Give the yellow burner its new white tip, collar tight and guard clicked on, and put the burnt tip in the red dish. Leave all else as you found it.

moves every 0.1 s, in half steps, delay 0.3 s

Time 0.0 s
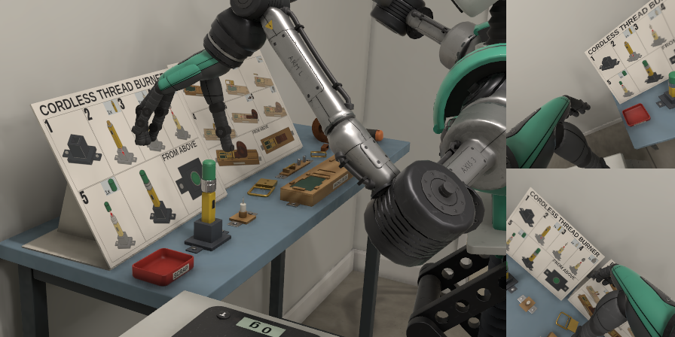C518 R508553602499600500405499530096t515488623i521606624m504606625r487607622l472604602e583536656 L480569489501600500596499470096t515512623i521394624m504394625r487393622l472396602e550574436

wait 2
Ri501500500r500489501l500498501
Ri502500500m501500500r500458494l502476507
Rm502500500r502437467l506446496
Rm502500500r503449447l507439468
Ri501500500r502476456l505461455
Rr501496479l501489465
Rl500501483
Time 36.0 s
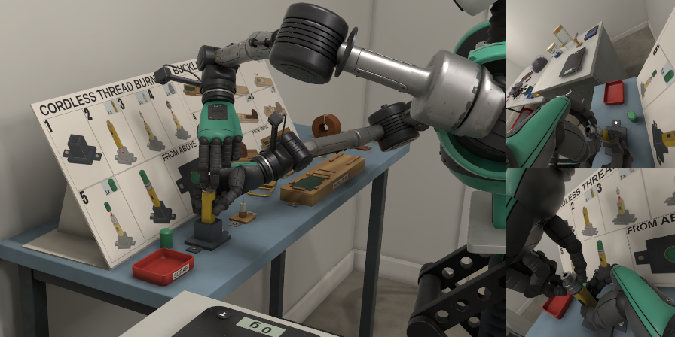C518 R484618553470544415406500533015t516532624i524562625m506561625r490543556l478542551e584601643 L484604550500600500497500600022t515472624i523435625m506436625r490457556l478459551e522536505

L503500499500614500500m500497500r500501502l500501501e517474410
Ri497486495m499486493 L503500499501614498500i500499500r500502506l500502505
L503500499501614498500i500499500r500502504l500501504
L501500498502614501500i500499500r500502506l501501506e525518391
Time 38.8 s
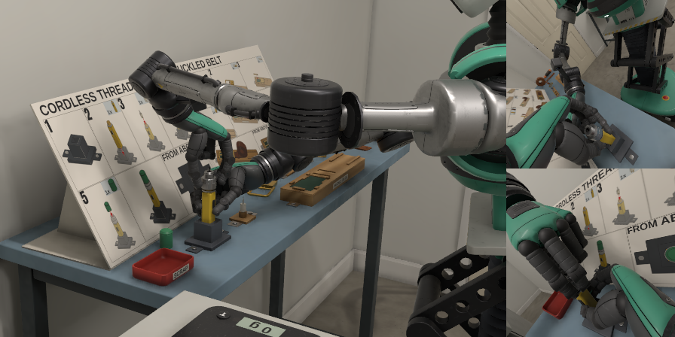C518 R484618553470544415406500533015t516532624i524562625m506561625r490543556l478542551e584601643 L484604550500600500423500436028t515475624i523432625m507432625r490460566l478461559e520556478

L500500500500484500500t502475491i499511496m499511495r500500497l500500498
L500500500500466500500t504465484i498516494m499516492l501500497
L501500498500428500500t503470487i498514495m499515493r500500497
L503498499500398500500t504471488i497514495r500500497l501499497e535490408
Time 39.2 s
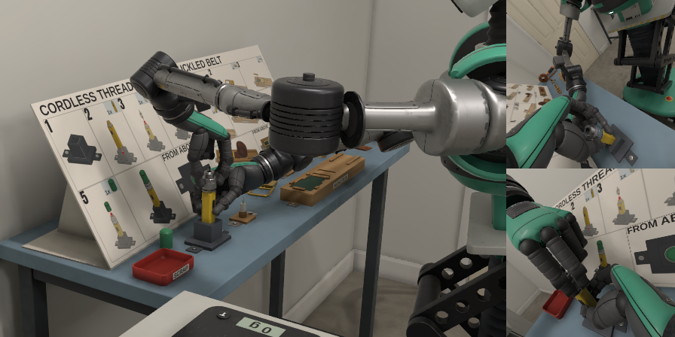C518 R484618553470544415406500533015t516532624i524562625m506561625r490543556l478542551e584601643 L484604550500600500428500431021t515471624i524435625m506435625r490460566l478461559e520556477

Rt500528488 L503498499502388501500t504473489m500514494r500500497
L502498501502392501500t504476491i498512496m500513495r500500497l500500498e539474430
L502498501502400501500t503478492i499511497m501512496r500500497l500500498
L502500501502406501500t503481493i499510497m500511496l500500498
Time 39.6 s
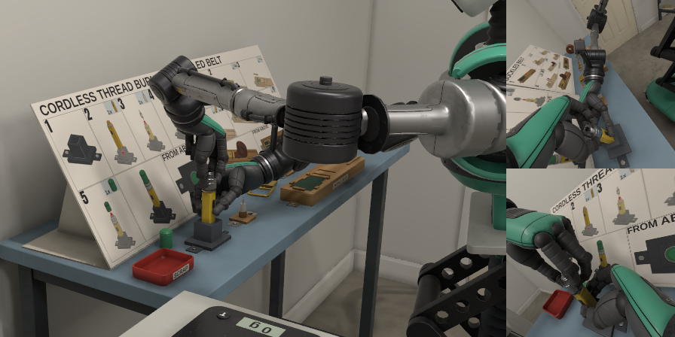C518 R484618553470544415406500533015t516532624i524562625m506561625r490543556l478542551e584601643 L484604549500600499474499403018t514469624i524436624m505436624r490460562l479460555e525555465

L502500501500410500500t503483495i498509498m500510497r500499498l500499498
L502500501500410500500t503485495i498507498m500508497r500499498l500499498
L502500501498410499500t504486496
L500500500498404499500t504487497i499506498m500508497r499499499l500499499
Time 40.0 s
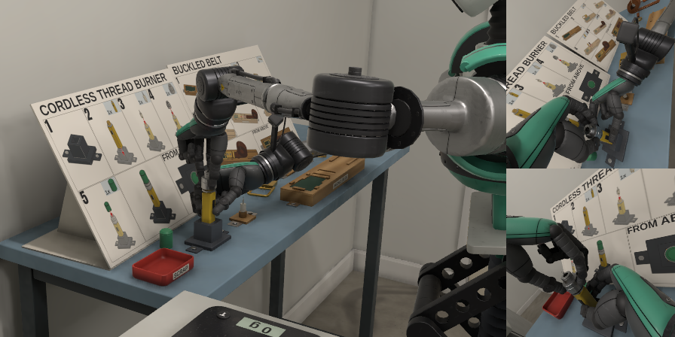C518 R485618553470544415406500533014t516532624i524562625m506561625r490543556l478542551e584601643 L484604549500600500543500410018t514470624i524437625m506436625r490460558l479460553e532550453

L500500500498394499500t504487496i499507498m499509497e471478555
L499500502497384501500t503485496r499499499
L499500502496378500500m500510496r500498499e458476597
L499500502496376500500i498508497
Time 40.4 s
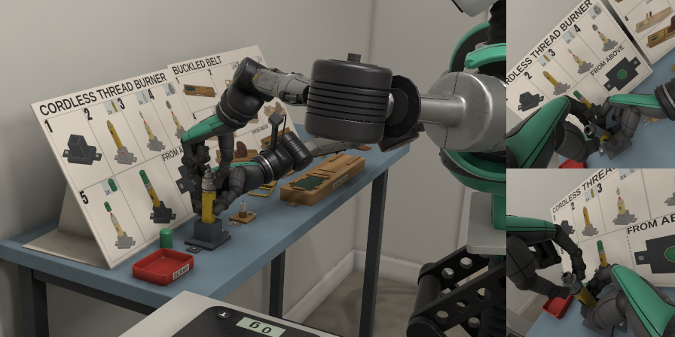C518 R485618553470544415406500533015t516532624i524562625m506561625r490543556l478542551e584601643 L484604550501600501590499456019t514470624i524436625m506435625r490459557l478459551e531546455

L499500502496376500500e468490616
L499500502496376498500t503484495e479488617
L500502500496376498500t503482494i499508498e493464618
Re503504497 L500500500496376498500t504480493i499509497m499510496e507454615
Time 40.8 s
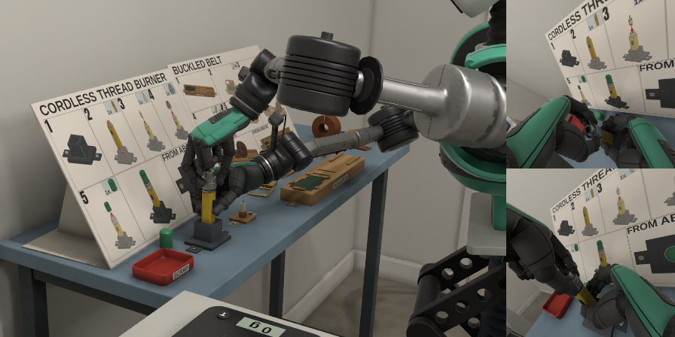C518 R485618553470544415406500533014t516532624i524562625m506561625r490543556l478542551e584601643 L484604550500600502592499539019t515470624i524436625m507436625r490457556l478458551e523542473

L500500500496376498500t503479493e513468607
L499498502496394498500t502480493i498510497e513488581
L497492501498440499500
L498490499500480500500t502479493m500511496
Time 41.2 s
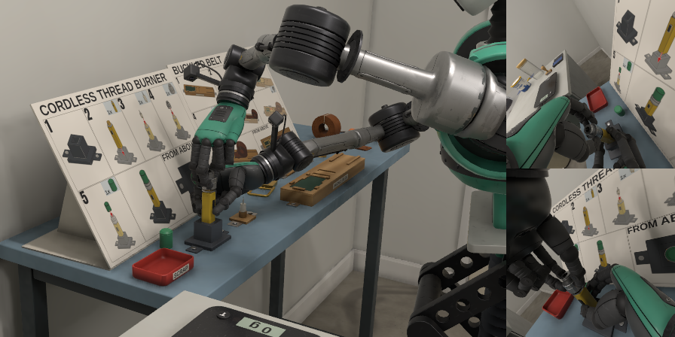C518 R485618553470544415406500533014t516532624i524562625m506562625r490543556l478542551e584601643 L484604550500600501529499596019t516470624i524436625m506436624r490457556l478458551e522536496

L501490498
L503490499
hold
Lt502481493m500510496
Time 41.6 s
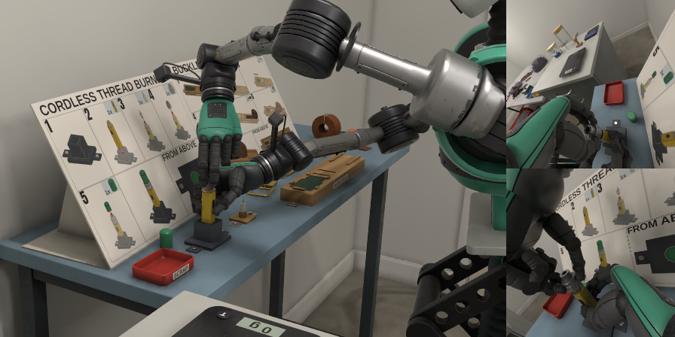C518 R485618553470544415406500533014t516532624i524562625m506561625r490543556l478542551e584602643 L484603550499600500491500600019t516470624i523436625m506436625r490457556l478458551e523534506

hold
hold
Rt499517494i499491497m499491496 L497490501500504496500
Rt500503499i500498499m500498499 L497478501500514494500t501482494i499509497
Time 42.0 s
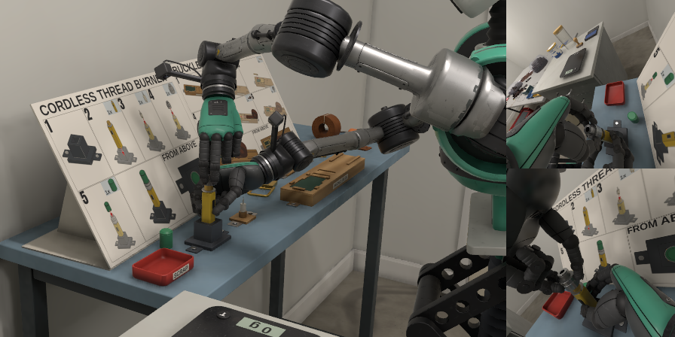C518 R485618553470544415406500533014t516532624i524562625m506561625r490543556l478542551e584602643 L484602550500600500492500600019t516470624i523436625m506436625r490457556l478458551e523534506

Rt500499500i500501500m500501500 L497462501500536494500
R502502501t500499500i500502500m500501500 L499452497500556496500e513458473
R504496506t499499500i500502500m500502500 L505454487499576497500e517448453
R507490516t499498500i500502500m500502500 L511462474498588499500e521448422
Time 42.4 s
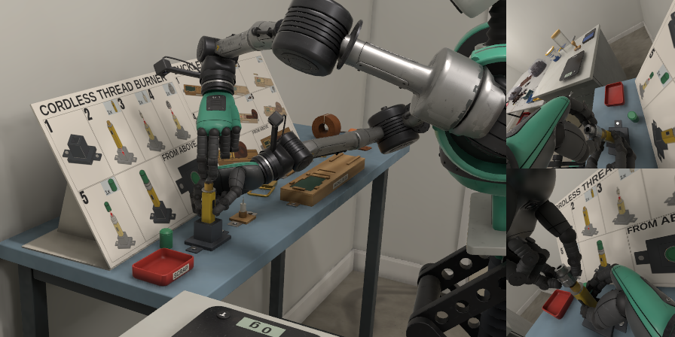C518 R484619553470544415406500533017t516531624i524563625m506562625r490543556l478542551e584602643 L484599550503600500499500600019t515470624i524436625m506436625r490457556l478458551e523533506

R511482526t499494500i500506500m500506500r500498502l500499502 L517478459500598500500
R514474536504498500500i500505500r500499504 L518492449500602500500
R517474539515492500500i500503500r500498507l501498505 L522516446500604500500e530502363
R517478537527488498500t500499500m500501500l500499503 L520536450500604500500e534524363
